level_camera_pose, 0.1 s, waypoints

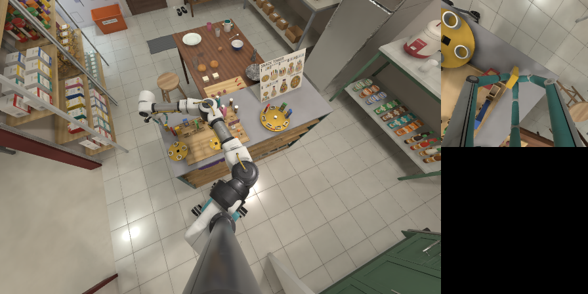R -416 964 558, 0 100 0, -42 0 91, 11, tips 0 -17 199, 6 7 198, -7 7 197. Base. Head -50 68. Camera 1040, 0 93 37, 100 0 0
R396741389500600500458500591011t500500500i500500500m500500500 B500500500 E500500

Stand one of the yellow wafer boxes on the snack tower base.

R396741389500600500459500591000t500511496i496490497m502492498
